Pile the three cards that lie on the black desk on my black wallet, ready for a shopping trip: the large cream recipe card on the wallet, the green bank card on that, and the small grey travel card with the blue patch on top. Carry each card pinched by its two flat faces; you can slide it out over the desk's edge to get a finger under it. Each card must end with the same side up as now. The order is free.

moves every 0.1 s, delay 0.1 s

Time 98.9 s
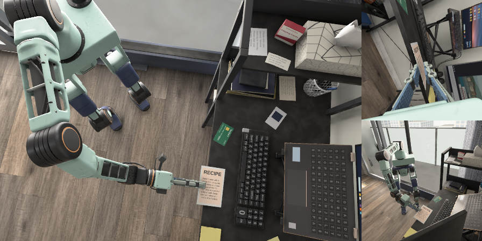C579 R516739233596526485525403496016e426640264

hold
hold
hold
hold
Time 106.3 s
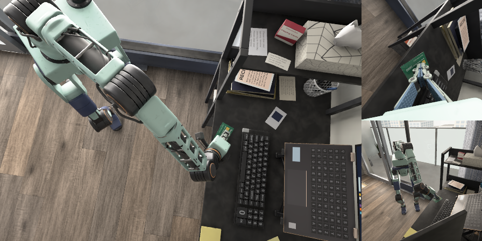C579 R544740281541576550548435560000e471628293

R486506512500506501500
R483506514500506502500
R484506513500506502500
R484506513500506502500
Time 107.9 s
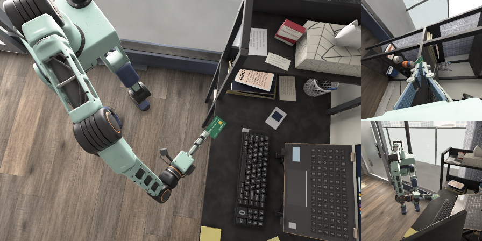C579 R521739280560529574518404523013e448647273

hold
hold
hold
hold
R500500500
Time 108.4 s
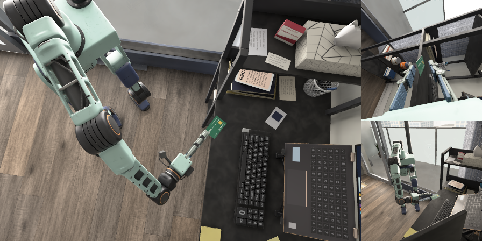C579 R520739279561526575516403521046e446654273

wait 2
R505503508500499500500
R511505515
R514506518
R512505516500499500470
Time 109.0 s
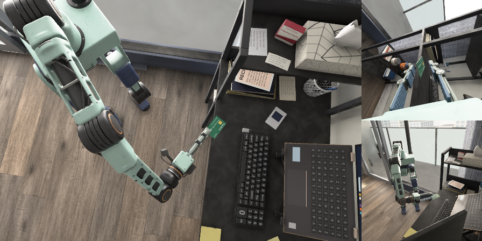C579 R523740282560526576516403521046e448654274

R507501510
R502497503
hold
R500499499
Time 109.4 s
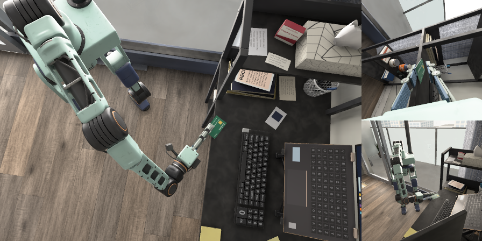C579 R526741287559526576516403521023e450654275

R500500500
R500500500500500500484
hold
hold
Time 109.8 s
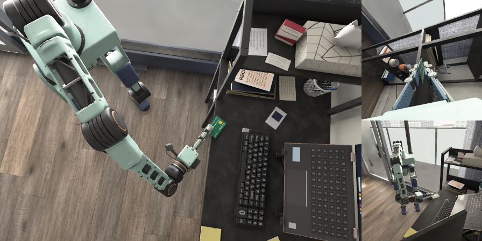C579 R526741287559526576516403521014e450654275

hold
hold
hold
R510487500
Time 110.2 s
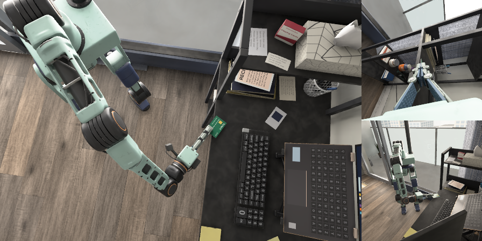C579 R526741287559526576516403521000e450654275

R521474502499499501500
R530470511496495503500
R536472520493493505500
R539473524491492505500e532471525
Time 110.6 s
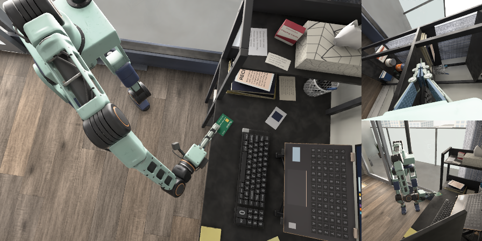C579 R534732288556529577517404524000e454647277

R538475526491492505500
R535479532493492504500
R531484538494492503500
R527490543496493502500
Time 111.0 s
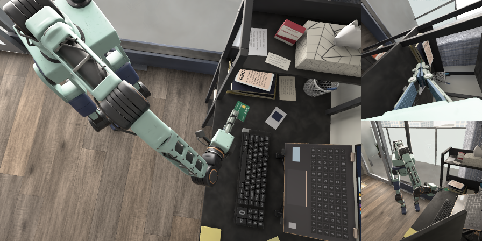C579 R551721300543543579521410538000e468636288

R523495548498493501500
R520497548499494501500
R519498547498494501500
R516498540498495500500
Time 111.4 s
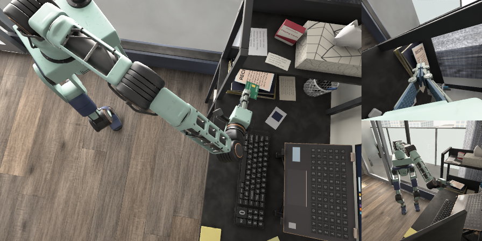C579 R562718320533548581519412544000e477634299

R512499530499496500500
R507499516
hold
R500499500
